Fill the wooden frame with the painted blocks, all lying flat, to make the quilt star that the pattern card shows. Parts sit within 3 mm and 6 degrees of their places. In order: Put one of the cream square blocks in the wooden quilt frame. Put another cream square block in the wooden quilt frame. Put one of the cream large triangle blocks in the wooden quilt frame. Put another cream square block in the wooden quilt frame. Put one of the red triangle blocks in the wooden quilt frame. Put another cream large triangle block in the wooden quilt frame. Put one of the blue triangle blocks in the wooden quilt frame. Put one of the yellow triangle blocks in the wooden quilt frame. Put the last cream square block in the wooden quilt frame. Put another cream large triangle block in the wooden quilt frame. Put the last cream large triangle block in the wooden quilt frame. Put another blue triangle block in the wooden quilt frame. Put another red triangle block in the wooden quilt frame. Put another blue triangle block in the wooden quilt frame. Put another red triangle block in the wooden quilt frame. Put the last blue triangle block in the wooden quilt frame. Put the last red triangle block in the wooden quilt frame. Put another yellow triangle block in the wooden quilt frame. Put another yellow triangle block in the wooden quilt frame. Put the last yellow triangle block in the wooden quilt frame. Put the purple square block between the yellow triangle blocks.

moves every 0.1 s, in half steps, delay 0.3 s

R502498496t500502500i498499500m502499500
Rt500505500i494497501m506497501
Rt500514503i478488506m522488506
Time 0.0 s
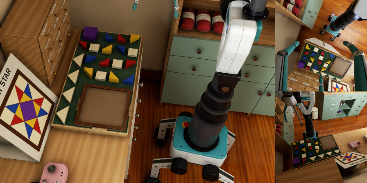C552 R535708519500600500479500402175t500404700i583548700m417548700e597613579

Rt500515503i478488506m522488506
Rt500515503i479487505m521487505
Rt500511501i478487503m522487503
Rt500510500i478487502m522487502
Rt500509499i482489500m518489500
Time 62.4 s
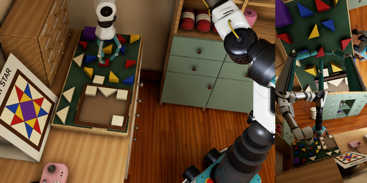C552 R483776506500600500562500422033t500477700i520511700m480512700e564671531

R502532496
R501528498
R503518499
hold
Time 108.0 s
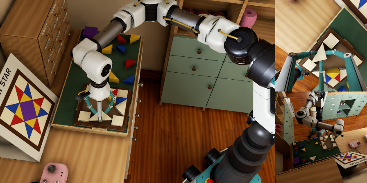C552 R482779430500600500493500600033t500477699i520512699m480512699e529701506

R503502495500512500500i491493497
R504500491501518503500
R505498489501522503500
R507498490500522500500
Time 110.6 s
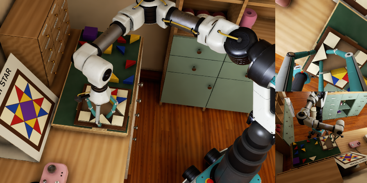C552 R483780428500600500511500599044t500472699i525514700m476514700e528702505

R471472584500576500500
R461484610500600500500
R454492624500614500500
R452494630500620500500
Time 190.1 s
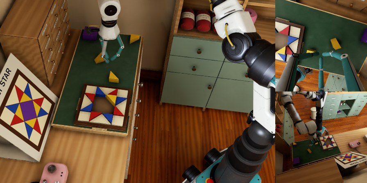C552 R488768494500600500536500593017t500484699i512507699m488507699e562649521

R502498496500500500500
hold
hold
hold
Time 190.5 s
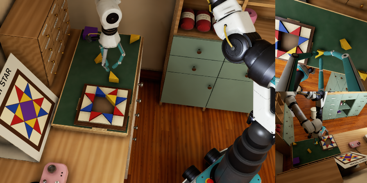C552 R489767485500600500536500593021t500483700i515509700m485508700e559650520

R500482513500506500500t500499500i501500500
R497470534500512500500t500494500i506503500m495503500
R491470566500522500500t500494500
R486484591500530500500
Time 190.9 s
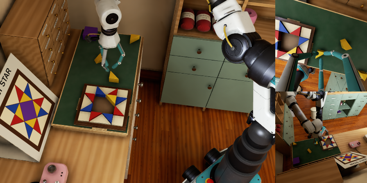C552 R489767485500600500536500593021t500483700i515509700m485509700e559650520

R484522594500532500500m498501500
R487554580500528500500
R493554552
R498534528
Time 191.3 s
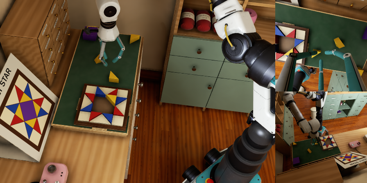C552 R487764493500600500545500589033t500477700i520511700m481511700e562648521

R502512510501504503500
hold
hold
hold
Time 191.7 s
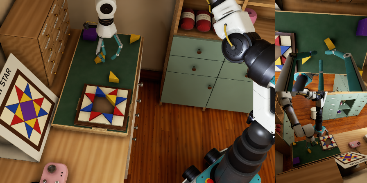C552 R485771503501600500555500583034t500477700i520512700m480512700e561652522

R503508499
R503518499
R502528496
R501530498
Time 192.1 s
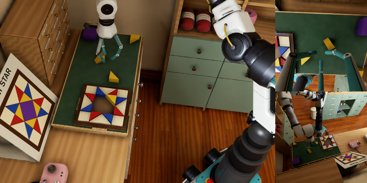C552 R485772504500600500556500583034t500477700i520512700m480512700e561652522

R498522504
R498510510
R496498514
R495490515
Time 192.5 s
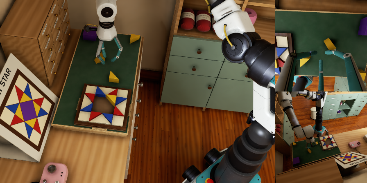C552 R485776504500600500556500583034t500477700i520512700m480512700e559654522

R494484517
R493484519
R492484523
R490486526
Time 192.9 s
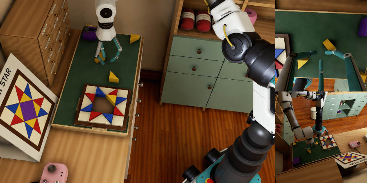C552 R484777506500600500556500583034t500477700i520512700m480512700e559655523

R489488528
R488490530
R486494529
R488498530
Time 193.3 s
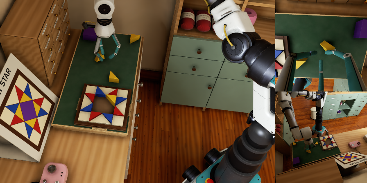C552 R482775509500600500556500583034t500477700i520512700m480512700e559655523

R489502528
R491502524
R495490515
R498476508
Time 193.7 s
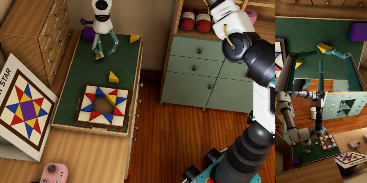C552 R480774513500600500556500583034t500477700i520512700m480512700e559657523

R501474503
hold
R503490499
hold
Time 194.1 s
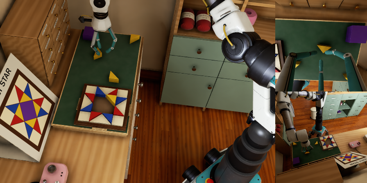C552 R478773517500600500556500583034t500477700i520512700m480512700e559657523

hold
hold
R502482501500486500500
R498470504500470500500
R492470507500440500500
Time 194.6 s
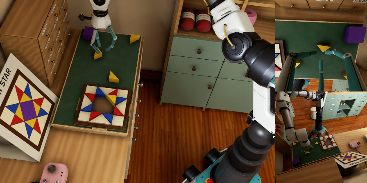C552 R478772517500600500556500583034t500477700i520512700m480512700e559656523

R489480510500416500500
R486490511500398500500
R483500512500392500500
R487528509500404500500
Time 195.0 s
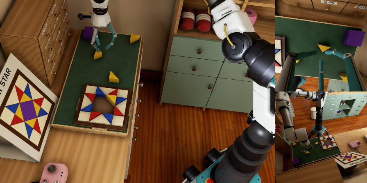C552 R477768517500600500539500592034t500477700i520512700m480512700e560657524

R490554506502422501500
R496554505502450501500
hold
hold
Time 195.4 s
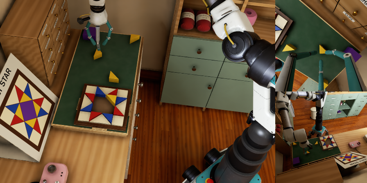C552 R475770519500600500486500599034t500477700i520512700m480512700e558663525

hold
hold
hold
R504508497
